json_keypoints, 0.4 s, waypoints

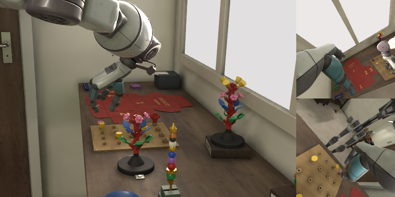R 626 4 93, -4 33 -94, -100 -9 1, 16, tips 22 32 153, 23 84 154, 9 54 93. L 611 251 537, 0 0 -100, -100 0 0, 119, tips 22 14 152, 30 -130 154, 6 -130 154. Camera 481 -1182 463, 23 93 -27, 97 -24 2
{"right": {"points": [631.2, -35.6, 206.6, 644.3, 5.5, 93.2, 608.0, 2.1, 93.6], "thumb": [21.7, 32.1, 153.3], "index": [22.7, 83.9, 154.5], "middle": [8.5, 54.0, 92.5]}, "left": {"points": [610.5, 251.3, 657.5, 541.0, 251.2, 537.5, 680.0, 251.3, 537.5], "thumb": [21.5, 13.6, 151.9], "index": [29.9, -129.6, 153.6], "middle": [5.8, -130.1, 154.5]}}

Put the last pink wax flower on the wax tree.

{"right": {"points": [625.6, 3.7, 162.9, 637.4, 42.9, 48.7, 601.7, 46.4, 51.9], "thumb": [21.5, 32.1, 153.3], "index": [22.4, 84.1, 154.9], "middle": [8.7, 53.6, 92.4]}, "left": {"points": [610.6, 251.5, 657.1, 541.1, 251.3, 537.1, 680.1, 251.4, 537.1]}}
